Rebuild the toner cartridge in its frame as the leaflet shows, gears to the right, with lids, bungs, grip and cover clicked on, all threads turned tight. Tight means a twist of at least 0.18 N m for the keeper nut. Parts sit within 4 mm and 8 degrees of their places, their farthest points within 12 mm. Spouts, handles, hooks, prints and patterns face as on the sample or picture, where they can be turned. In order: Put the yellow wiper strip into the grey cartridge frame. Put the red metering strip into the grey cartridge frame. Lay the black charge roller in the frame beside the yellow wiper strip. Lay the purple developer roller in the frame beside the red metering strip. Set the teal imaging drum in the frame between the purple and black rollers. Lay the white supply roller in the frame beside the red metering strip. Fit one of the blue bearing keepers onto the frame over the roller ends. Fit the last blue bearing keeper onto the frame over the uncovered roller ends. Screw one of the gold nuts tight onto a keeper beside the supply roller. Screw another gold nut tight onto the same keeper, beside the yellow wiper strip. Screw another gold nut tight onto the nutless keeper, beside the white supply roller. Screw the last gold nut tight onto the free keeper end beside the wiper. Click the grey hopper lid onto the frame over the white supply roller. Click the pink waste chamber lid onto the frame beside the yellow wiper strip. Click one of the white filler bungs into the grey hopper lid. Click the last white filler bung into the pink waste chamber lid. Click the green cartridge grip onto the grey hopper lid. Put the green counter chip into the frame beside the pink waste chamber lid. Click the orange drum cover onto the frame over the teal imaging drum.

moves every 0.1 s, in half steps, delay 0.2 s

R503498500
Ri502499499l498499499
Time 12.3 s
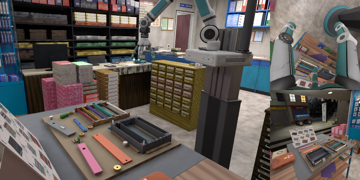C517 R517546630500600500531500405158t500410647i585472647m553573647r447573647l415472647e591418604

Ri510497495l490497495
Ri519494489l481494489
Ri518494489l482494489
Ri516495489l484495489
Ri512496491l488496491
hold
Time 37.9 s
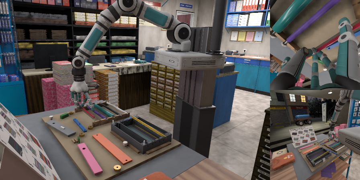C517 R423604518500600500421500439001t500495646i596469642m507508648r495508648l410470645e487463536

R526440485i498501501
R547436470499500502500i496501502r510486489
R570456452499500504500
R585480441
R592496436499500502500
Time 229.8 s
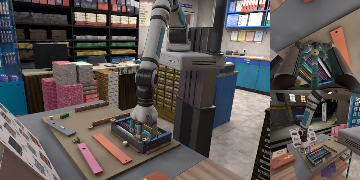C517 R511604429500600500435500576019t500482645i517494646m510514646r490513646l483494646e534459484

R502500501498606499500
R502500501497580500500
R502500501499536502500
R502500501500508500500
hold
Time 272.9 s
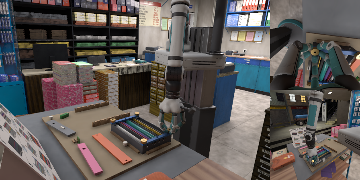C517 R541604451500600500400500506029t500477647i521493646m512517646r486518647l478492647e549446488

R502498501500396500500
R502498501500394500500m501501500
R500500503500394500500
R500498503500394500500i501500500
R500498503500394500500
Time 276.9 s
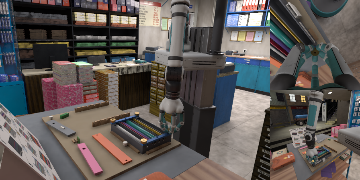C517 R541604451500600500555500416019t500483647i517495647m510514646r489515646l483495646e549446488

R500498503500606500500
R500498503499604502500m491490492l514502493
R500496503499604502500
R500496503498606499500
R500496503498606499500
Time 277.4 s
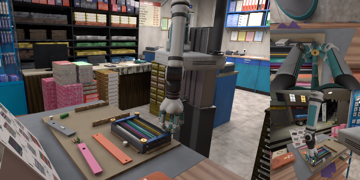C517 R541604451500600500462500408019t500483647i517495647m510514646r489515646l483495646e549446488

R499496502500606500500
R499496502500606500500
R500496503500606500500
R500496503500604500500
R500496503499604502500
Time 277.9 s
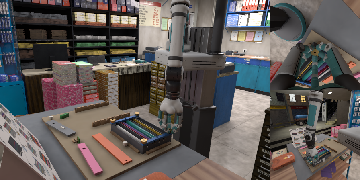C517 R541604451500600500402500481019t500483647i517494647m510514646r489514646l483495647e549446488

R500496503499606502500
R500496503500606500500i485504492m492490494r509489493
R500496503500606500500
R500496503500606500500
R500496503500606500500
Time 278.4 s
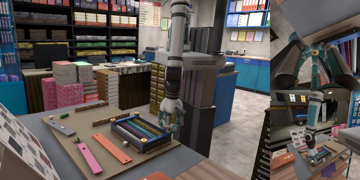C517 R541604451500600500429500571019t500483647i517494647m510514646r489514647l483495647e549446488

R500496503500604500500
R500496503500578500500
R500496503499536502500
hold
R502496501500500500500
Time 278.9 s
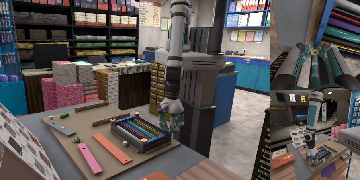C517 R541604451500600500505500600019t500483647i517494647m510514646r489515647l482495647e549446488

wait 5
R502494501m491490492l515502492
hold
hold
R500494503500496500500t500507496i490503495m494493495r507492495l510501495
R500494503500490500500t500502499i497501499m498498499r502498499l503500499
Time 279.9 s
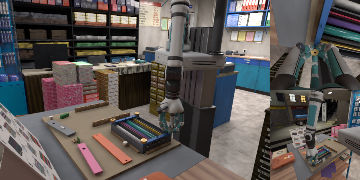C517 R541604451500600500506500600019t500483647i517494647m510514646r489515647l483495647e549446488

R502494501500480500500t500499500i501500500m501500500r500501500l499500500
R502494501500464500500m501500500
R502496504500436500500m500500499r500500499
R502496504500410500500t500499499i501499499m500500499r500500499l499500499
R500498503500396500500t500497499i503498499m502503499r498502499l497499499
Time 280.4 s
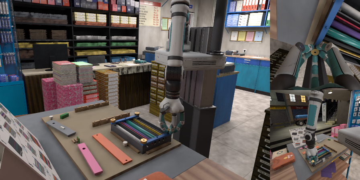C517 R541603451500600500484500599023t500481647i519494647m511516647r488516647l481494647e549446488

R500498503500394500500t500496500i504498500m503504500r498504500l496499500
R500498503500394500500t500496500i503499500m502503500r498503500l497499500
R500498503500394500500t500498500m501501500r500501500
R500498503500394500500m500500501
R500498503500396500500
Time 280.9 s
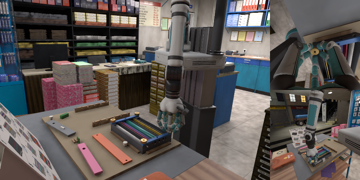C517 R541603451500600500410500544031t500477647i522492647m513519646r486519647l478493646e549446488

R502498501500396500500
R502498501500394500500
R500498503500394500500i500501500l501500500
R500500503500394500500
R500498503500394500500
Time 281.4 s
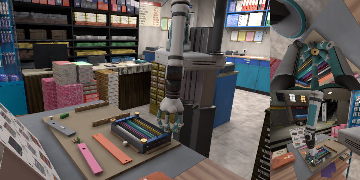C517 R541603451500600500413500450031t500476646i522492647m513519647r486519647l478493646e549446488

R502498501500394500500
R502498501500394500500
R500498503500394500500
R500498503500394500500
R500498503500394500500
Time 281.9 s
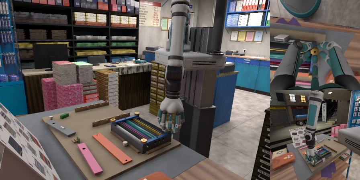C517 R541603451500600500493500400031t500476646i522493647m513519647r486519647l478493646e549446488

R500498503500396500500
R500498503500396500500
R502498501500394500500
R502498501500394500500
R500498503500394500500
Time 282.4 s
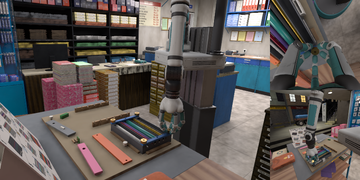C517 R541603451500600500579500439031t500476646i522493647m513519647r486519647l478493646e549446488

R500498503500394500500
R500498503500394500500
R500498503499394502500
R500500503499394502500
R503498503500394500500
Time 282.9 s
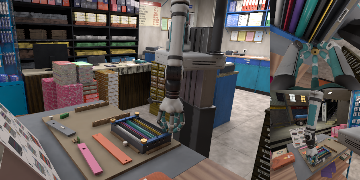C517 R541603451500600500595500532031t500476646i522493647m513519647r486519647l478493646e549446488

R502498501500396500500
R500498503500422500500
R500498503500464500500
hold
hold
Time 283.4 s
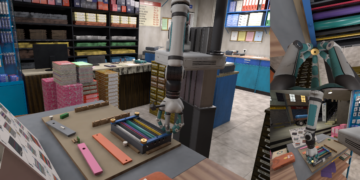C517 R541603451500600500540500592031t500476646i522493647m513519647r486519647l478493646e549446488

hold
hold
R500500503
hold
R500500503
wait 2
Rm500499500
R500498503500502500500t500503500i496501500m498496500r502497500l503501500
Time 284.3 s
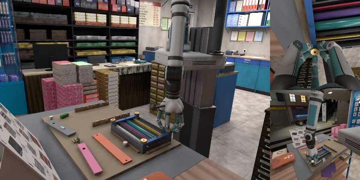C517 R541604451500600500540500592031t500476646i522493647m513519647r486519647l478493646e549446488

R500500503500508500500t500504500i495501500m497495500r503496500l504501500
R502500501500522500500t500504500i495501500m497495500r503496500l504501500
R502500501500536500500t500504500i495501500m496495499r503496500l504501500
R500500503500564500500t500504500i499500500m498497499r503496500l499499500
R500500503500590500500t500501499i496501498m497497498r502497498l503501498
R500500503500604500500t500506496i490504494m493491494r506491494l511503494
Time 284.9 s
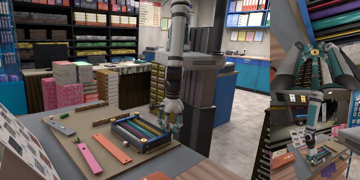C517 R541604451500600500553500585022t500481647i519494647m511515647r489516647l481494647e549446488

R500500503500606500500t500511494i483506490m489486490r510486490l517505491
R499498502499606502500t500512493i482506489m488484489r511485489l519505490
R499498502499606502500
R500498503500606500500t500511494
R500496503500606500500m488485489
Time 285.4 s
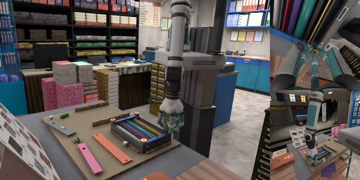C517 R541604451500600500600500510019t500482646i517495646m510513647r490514646l482495646e549446488

R499498502500606500500m488486489l518503490
R500498503500604500500
R500496503500604500500
R499496504500606500500
R499496504500606500500
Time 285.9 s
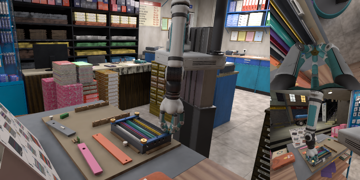C517 R541604451500600500564500423019t500482646i517495646m510513647r490514646l482495646e549446488

R500496503500606500500
R499496502500606500500
R499496502500606500500i483504490r511486490
R500496503499606502500
R500496503499606502500
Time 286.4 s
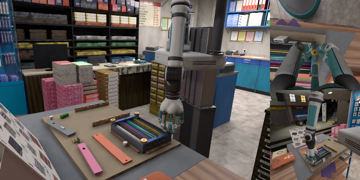C517 R541604451500600500471500404018t500482646i517495646m510513646r490514646l483495646e549446488

R500496503500604500500
R500496503498604499500
R500496503500606500500
R502496501500606500500
R502496501500606500500
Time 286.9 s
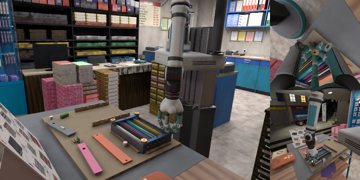C517 R541604451500600500405500470018t500482646i517495646m510513646r490514646l482495646e549446488

R502496501499606502500
R502496501499606502500
R502496501500606500500
R502496501500606500500i483503491m487487490r512487490l518503490
R502496501500604500500
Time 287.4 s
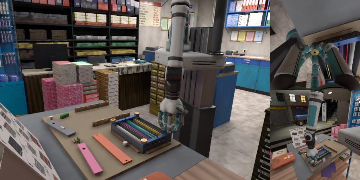C517 R541604451500600500422500563018t500482646i517495646m510513646r490514646l482495646e549446488

R500496503499604502500
R500496503499578502500
R500496503500538500500
hold
hold
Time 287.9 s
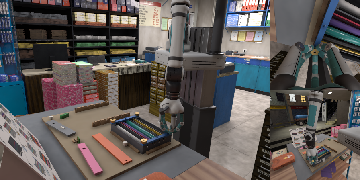C517 R541604451500600500501500600018t500482646i517494646m510513647r490514646l483495646e549446488

R500496503500494500500t500508496i487503493m491491493r508490493l513502493
R502496501500490500500t500502499i496501498m497497498r502497498l504501498
R502496501500478500500t500499500i501500500m501500500r500501500l499500500
R502496501500464500500m500501500
R502496501500436500500t500499500m500501500r500501500
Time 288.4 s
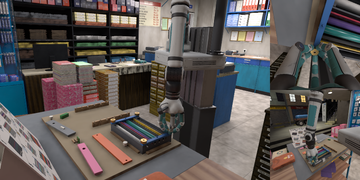C517 R541604451500600500502500600019t500481646i517494647m510513647r490514646l482495646e549446488

R500496503500408500500i500499499m500500499l499500499
R500498503500396500500t500498499i502498499m501501499r499502499l498499499
R500498503500394500500t500498500l498499500
R500498503500394500500
R500498503498394499500
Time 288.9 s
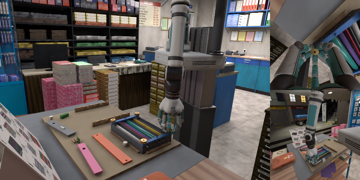C517 R541604451500600500441500580024t500479646i519494646m511515647r488516647l480494646e549446488

R500498503500394500500t500501500
R500498503500394500500t500501500m502503500r499501500
R502498501500394500500t500499500i501500500
R502498501500396500500m501502500
R502498501500396500500i501500501r499501501
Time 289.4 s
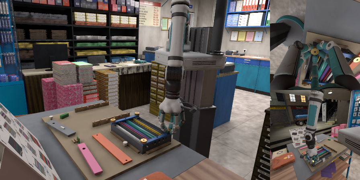C517 R541604451500600500400500495026t500479646i521492646m513516646r488518646l479494646e549446488

R500498503500394500500
R500498503500394500500l499499500
R500498503500394500500
R500498503500394500500
R500500503500394500500
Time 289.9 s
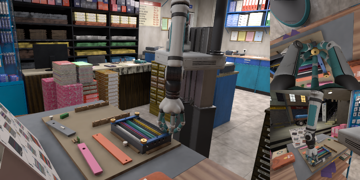C517 R541604451500600500448500415030t500477646i522492647m514518646r486519647l479494646e549446488

R502500501500394500500
R502498501500394500500
R500498503500394500500
R500498503500394500500
R500498503499394502500
